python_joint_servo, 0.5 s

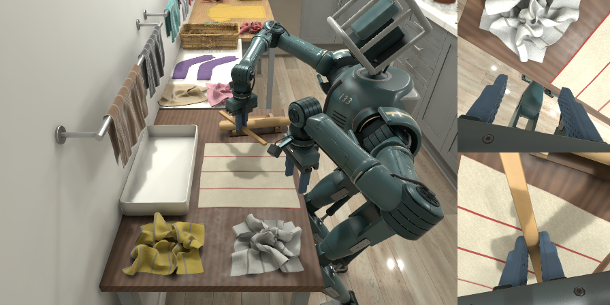R joints 112 34 -107 107 -74 81 -56, 424 -116 114, 0 0 -100, -81 -58 0, 15. L joints 132 75 -104 132 -64 103 -101, 291 286 202, 0 1 -100, 34 -94 -1, 63. Torso joints 297. Base. Camera 457 972 819, 1 -80 -61, -100 0 -2
right.servo_j([1.949, 0.595, -1.868, 1.873, -1.297, 1.408, -0.985])
right.gripper.move(0.015)
left.servo_j([2.306, 1.316, -1.807, 2.310, -1.112, 1.802, -1.770])
left.gripper.move(0.063)
torso.move(0.297)
base.move(0.000, 0.000, 0.000)

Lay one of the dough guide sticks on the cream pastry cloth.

right.servo_j([1.894, 0.296, -1.884, 1.630, -1.272, 1.340, -0.573])
right.gripper.move(0.010)
left.servo_j([2.307, 1.315, -1.807, 2.309, -1.111, 1.802, -1.770])
